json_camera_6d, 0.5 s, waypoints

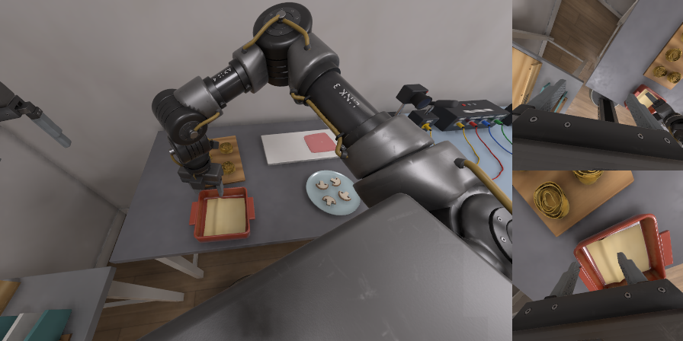R -154 67 557, 0 62 78, 99 9 -7, 70. L -470 -44 352, 0 62 78, 90 -35 27, 110. Base. Head -26 52. Camera 571, 0 -62 -78
{"right": {"position": [-0.154, 0.067, 0.557], "rotation": [0.117, -0.778, 0.617, 0.993, 0.093, -0.071], "gripper": 0.070}, "left": {"position": [-0.470, -0.044, 0.352], "rotation": [-0.440, -0.704, 0.558, 0.898, -0.345, 0.273], "gripper": 0.110}, "base": [0.000, 0.000, 0.000], "head": [-0.456, 0.901]}

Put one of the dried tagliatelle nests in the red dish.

{"right": {"position": [-0.198, -0.018, 0.644], "rotation": [0.552, -0.652, 0.519, 0.834, 0.435, -0.340], "gripper": 0.070}, "left": {"position": [-0.470, -0.044, 0.353], "rotation": [-0.440, -0.703, 0.558, 0.898, -0.345, 0.274], "gripper": 0.110}, "base": [0.000, 0.000, 0.000], "head": [-0.455, 0.901]}
